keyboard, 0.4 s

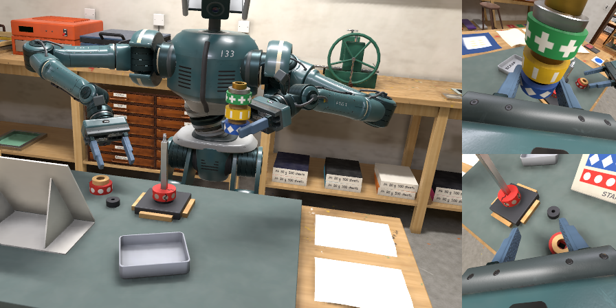R -263 443 1074, 43 60 -68, -85 0 -53, 68. L 28 309 981, -79 25 -56, -58 1 82, 55. Base. Camera 546, 2 35 94, 100 -6 0

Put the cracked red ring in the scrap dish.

R> d84 r3 s29 L> x10
